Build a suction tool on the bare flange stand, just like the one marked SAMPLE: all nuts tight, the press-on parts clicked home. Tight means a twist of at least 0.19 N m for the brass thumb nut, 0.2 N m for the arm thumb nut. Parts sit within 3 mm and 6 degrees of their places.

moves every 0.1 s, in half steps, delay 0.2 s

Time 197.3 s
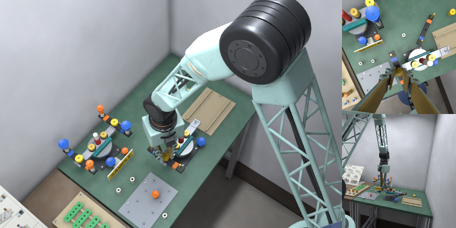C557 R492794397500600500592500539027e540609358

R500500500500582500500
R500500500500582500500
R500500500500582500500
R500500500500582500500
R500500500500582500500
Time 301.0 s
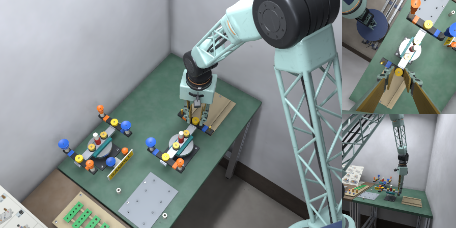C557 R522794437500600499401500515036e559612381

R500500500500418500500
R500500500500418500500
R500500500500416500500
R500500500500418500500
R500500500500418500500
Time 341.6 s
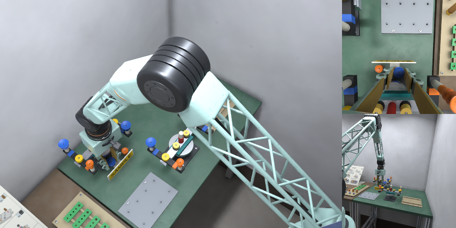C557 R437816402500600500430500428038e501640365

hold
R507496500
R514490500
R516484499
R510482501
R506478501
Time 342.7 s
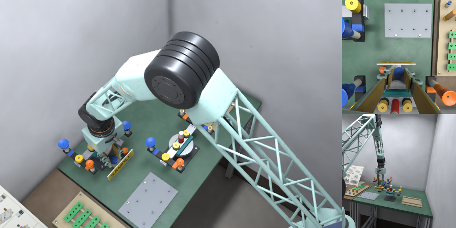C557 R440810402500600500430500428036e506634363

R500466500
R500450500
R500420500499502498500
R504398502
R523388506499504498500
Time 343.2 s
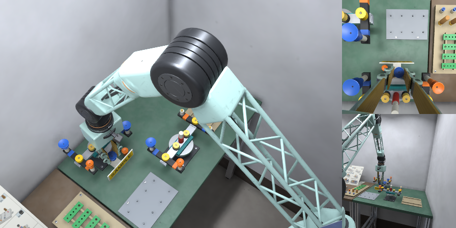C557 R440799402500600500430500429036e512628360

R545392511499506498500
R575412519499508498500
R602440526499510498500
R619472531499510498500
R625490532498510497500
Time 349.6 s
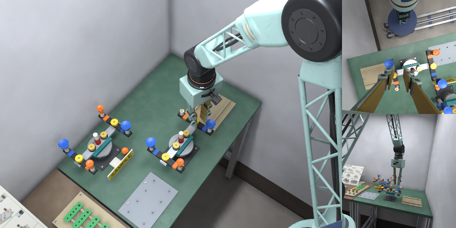C557 R518775423503600503417505445033e560601360

R372502470511478491500
R370502474511478491500
R371502473509480492500
R371502473510480493500
R370504474509480492500
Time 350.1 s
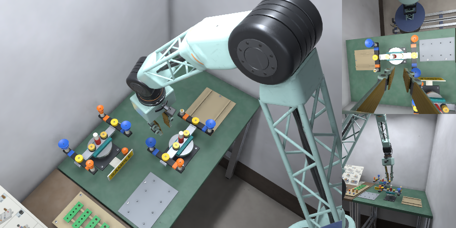C557 R483776416513598514430519432033e537609354

R371506473509482492500
R375512475507488496500
R393532480504492499500
R436576490
R479614502
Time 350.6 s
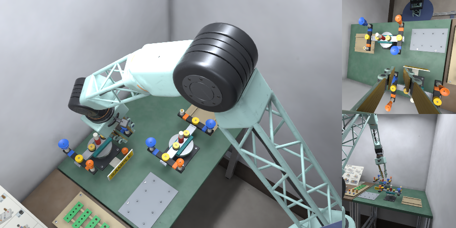C557 R450777408519596522442529424033e513622349

R507624514
R517612522
R519590521
R516564516
R508534509
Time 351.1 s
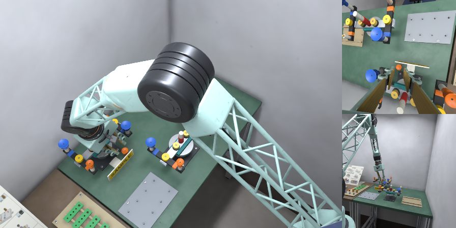C557 R447805411519595523443530424033e501637357

R505514504
hold
hold
R503516505
R507530507
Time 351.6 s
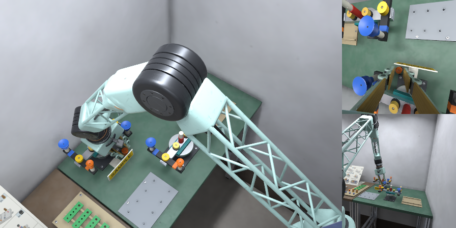C557 R448811412518596523443529424033e500639359

R508534509
R506526506
R502514503
hold
hold
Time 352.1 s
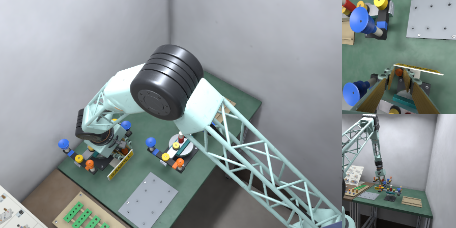C557 R449818414518596523442529424033e497642362

R500500500500500500491
hold
hold
hold
hold
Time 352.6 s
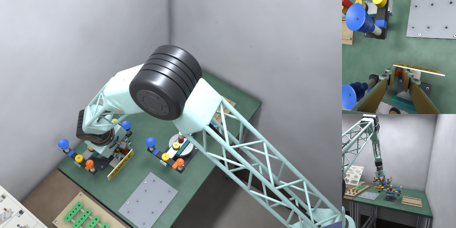C557 R449818414518596523442529424026e497642362

hold
R498484497
R494470494
R494462492
R492464491
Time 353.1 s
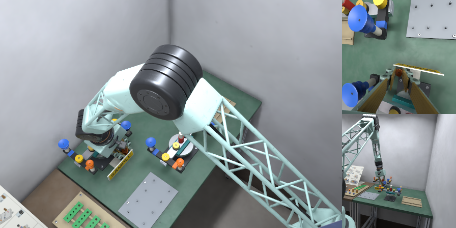C557 R449815413517596523442529424025e499640360

R493462490
R493460490
R493464490
R492462491
R491452489
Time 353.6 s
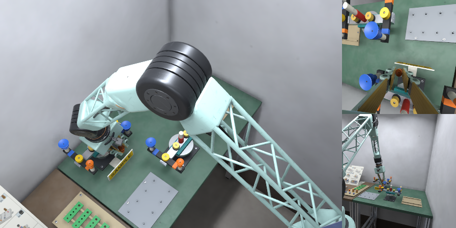C557 R447806411517596523442529424025e502636357

R492440488
R494418492500498500500
R503398501500494500500
R527394516499492498500
R553408532499490498500
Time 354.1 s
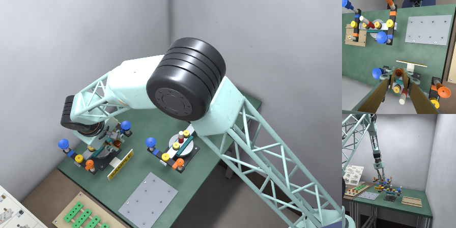C557 R445789409516596524443529423025e507628352

R580438548499488498500
R599466559499488498500
R607490566501488497500
R608496565501488497500
R609500562501488497500
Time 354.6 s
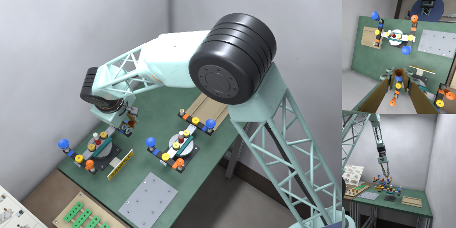C557 R467771421513596525453528417025e530612353

R610500564501490497500
R608504565501490497500
R607508563502490496500
R599522559502492496500
R587538550
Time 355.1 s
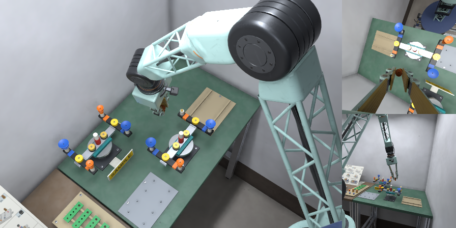C557 R495772438510596526462528412025e547606360

R559548535502498496500
R531548518
R509532506
R501516502
hold
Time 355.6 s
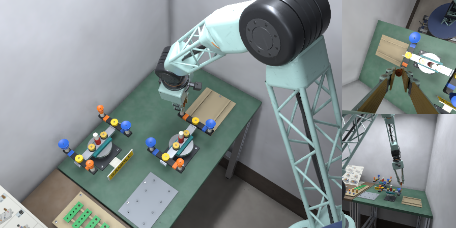C557 R509782446511596526465528411025e549609369

hold
hold
hold
R500506500
R500512500501500502500
R500514500
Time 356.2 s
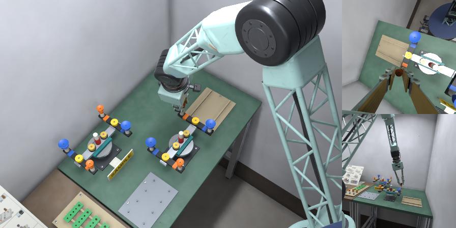C557 R508783446512596527465529411027e548610369

R500512500
hold
R500504500
hold
hold
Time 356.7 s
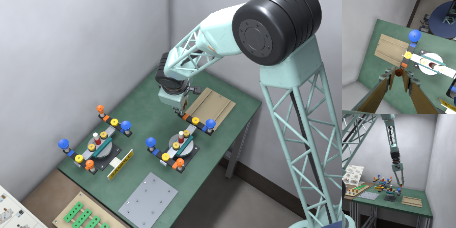C557 R508785446511596527465529411027e548611370

R500500500500500500490
hold
hold
hold
hold
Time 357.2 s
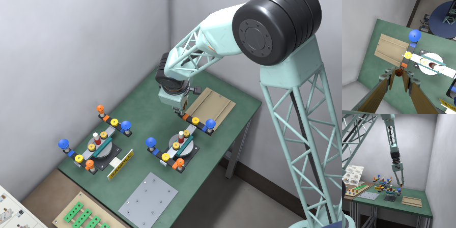C557 R508785446511596527465529411026e548611370

R501504502
R501508502
R501512502
R500516500
hold
R501514502
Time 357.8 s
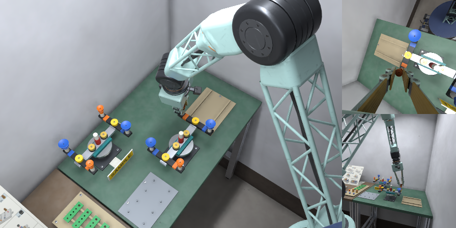C557 R508786446510596528465529411026e548611370

hold
hold
R501506502
R501498502
R501496502
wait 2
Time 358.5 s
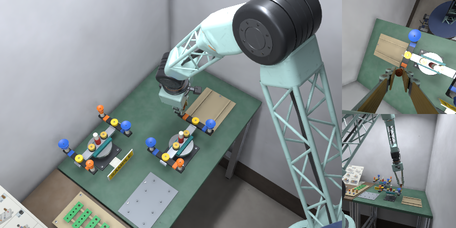C557 R508786446510596526464528411026e548611371

R500500500500500500500
hold
hold
hold
R500500500500500500500
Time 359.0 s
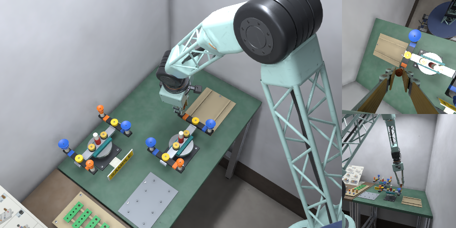C557 R508786446510596525464527411026e548611371

hold
hold
hold
R499500498502500499518
hold
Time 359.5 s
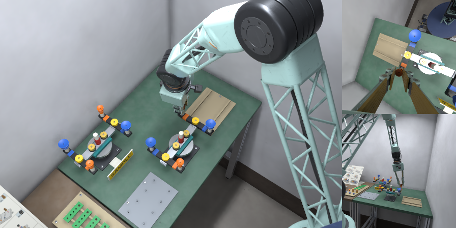C557 R508786446509597524464526410026e549611371

hold
R500500500
R500496500502500499500
R499478496505500497500
R496456491
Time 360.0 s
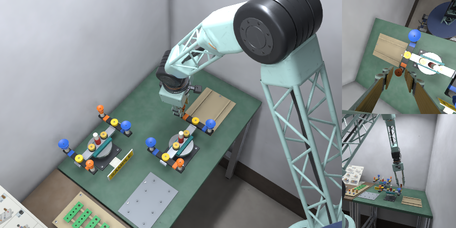C557 R508786446510596525464527410044e548611371

R494430484
R494412484
R497400488
R497402495
R498420501
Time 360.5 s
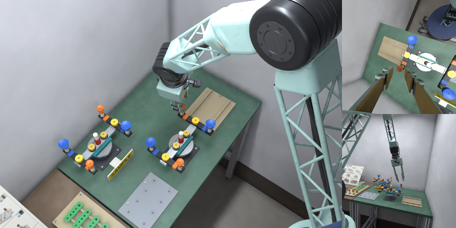C557 R507769443510596528465529411044e553604362

R498442501
R499470503
R501488502
hold
hold
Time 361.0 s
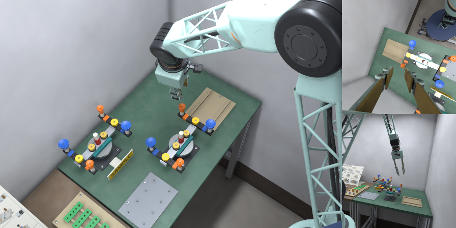C557 R507753443511596527465529411044e562598353

hold
hold
hold
hold
hold
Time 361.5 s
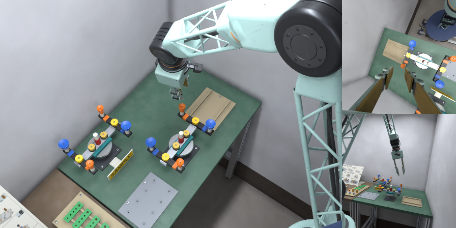C557 R507753443511596527465529411044e561598353

hold
hold
hold
hold
hold
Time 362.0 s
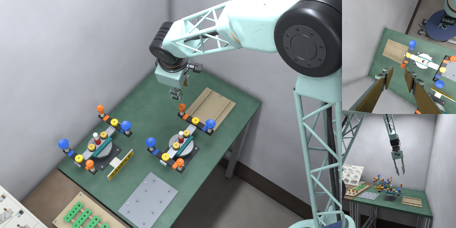C557 R507753443511596527465529411044e561598353

done
